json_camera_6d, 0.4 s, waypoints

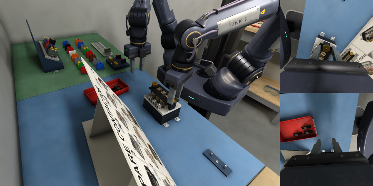R -13 -110 750, -4 79 61, 83 -31 46, 38. L 123 16 580, -5 79 62, -63 45 -63, 38. Camera 479, 5 -79 -61
{"right": {"position": [-0.013, -0.110, 0.750], "rotation": [-0.550, -0.527, 0.648, 0.834, -0.306, 0.459], "gripper": 0.038}, "left": {"position": [0.123, 0.016, 0.580], "rotation": [0.774, 0.420, -0.474, -0.631, 0.453, -0.629], "gripper": 0.038}}

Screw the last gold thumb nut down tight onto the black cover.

{"right": {"position": [-0.013, -0.110, 0.750], "rotation": [-0.550, -0.527, 0.648, 0.834, -0.306, 0.459], "gripper": 0.038}, "left": {"position": [0.128, -0.006, 0.557], "rotation": [0.775, 0.419, -0.473, -0.630, 0.454, -0.630], "gripper": 0.060}}
